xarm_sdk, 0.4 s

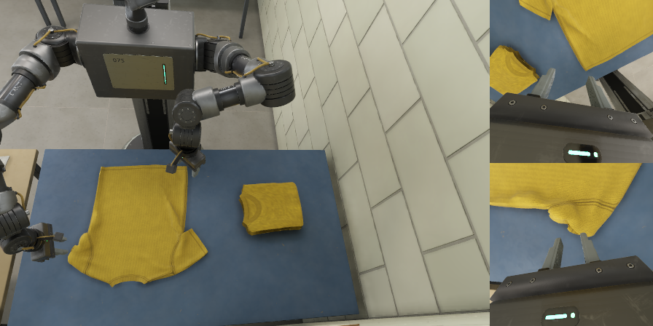R 637 -264 864, -8 32 -94, 97 26 1, 34. L 442 155 1082, 0 0 -100, -71 -70 0, 60. Base. Camera 926 159 2075, -44 17 -88, 7 99 15
right.set_servo_cartesian([636.6, -263.5, 864.2, 179.7, -19.2, 104.9])
right.set_gripper_position(264)
left.set_servo_cartesian([442.3, 154.6, 1081.7, 180.0, 0.1, -45.3])
left.set_gripper_position(461)
base.move(0.0, 0.0, 0.0)

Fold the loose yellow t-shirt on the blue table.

right.set_servo_cartesian([638.8, -271.6, 899.4, 179.8, -12.4, 111.7])
right.set_gripper_position(349)
left.set_servo_cartesian([442.1, 154.5, 1081.6, 180.0, 0.1, -45.3])
